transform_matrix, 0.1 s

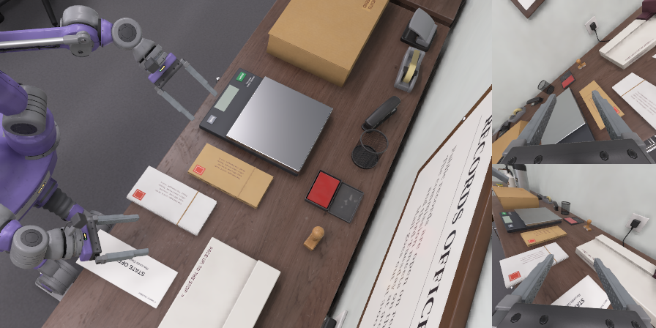R 444 -11 151, 64 66 -40, 74 -67 7, 80. L 421 320 263, 87 -2 -50, -30 -82 -48, 71. Camera 767 -311 1274, -15 46 -87, 88 46 10
right matrix: 0.223 0.739 0.636 0.444 0.335 -0.670 0.662 -0.011 0.915 0.066 -0.397 0.151; gripper: 0.080
left matrix: 0.397 -0.299 0.868 0.421 -0.567 -0.823 -0.024 0.320 0.722 -0.482 -0.497 0.263; gripper: 0.071

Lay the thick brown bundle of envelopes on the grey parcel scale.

right matrix: 0.223 0.739 0.635 0.445 0.335 -0.670 0.662 -0.011 0.915 0.065 -0.397 0.150
left matrix: 0.369 -0.387 0.845 0.462 -0.684 -0.729 -0.036 0.318 0.630 -0.565 -0.533 0.232
